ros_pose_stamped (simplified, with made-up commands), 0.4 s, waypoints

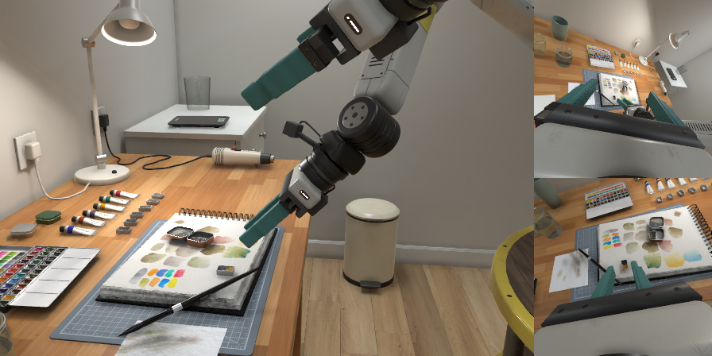R 629 -208 105, 70 0 -71, 0 -100 0, 36. L 551 15 400, 67 -55 -50, -39 -83 40, 110. Camera 498 542 445, 13 -94 -30, -99 -14 0
right_pose: {position: {x: 0.6287, y: -0.2077, z: 0.1048}, orientation: {x: 0.925, y: 0.002, z: 0.380, w: 0.000}}
right_gripper: {position: 0.0360}
left_pose: {position: {x: 0.5507, y: 0.0153, z: 0.4003}, orientation: {x: 0.862, y: -0.092, z: 0.416, w: 0.276}}
left_gripper: {position: 0.1100}

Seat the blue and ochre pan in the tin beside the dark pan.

right_pose: {position: {x: 0.6627, y: -0.2075, z: 0.0587}, orientation: {x: 0.925, y: 0.003, z: 0.379, w: 0.000}}
left_pose: {position: {x: 0.5506, y: 0.0152, z: 0.4002}, orientation: {x: 0.861, y: -0.092, z: 0.416, w: 0.276}}
